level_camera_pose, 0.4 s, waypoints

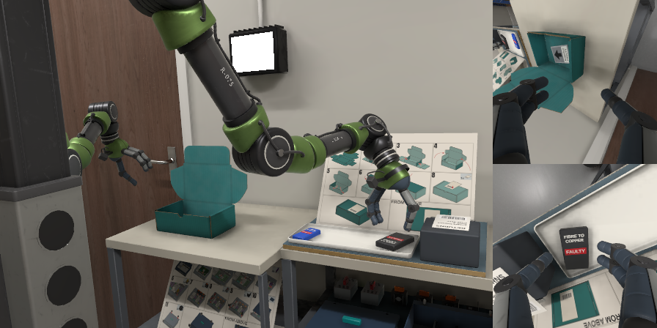R 348 336 1023, 0 100 0, -62 0 78, 67, tips 0 -43 145, 12 41 146, -12 41 146. L -376 241 1399, 64 77 -10, -64 60 48, 79, tips 0 49 145, 12 -47 147, -12 -48 147. Base. Camera 418, -1 16 99, 100 6 0
R587584506500600500438500578067t500500500i500500500m500500500 L406560600564577490436560548079t500500500i500500500m500500500 B500500500

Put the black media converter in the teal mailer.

R587595507500600500438500578067i500501500 L406560600564576490436560548080
